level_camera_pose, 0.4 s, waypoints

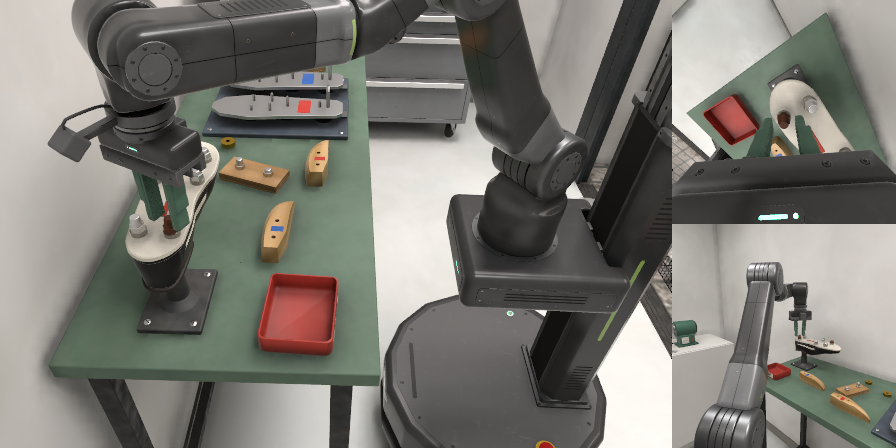R -198 413 495, 0 100 0, -88 0 48, 29. Base. Camera 595, 1 65 76, 100 -2 0
R450603374500600500412500548029 B500500500

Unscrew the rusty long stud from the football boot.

R450606374500600500412500547029
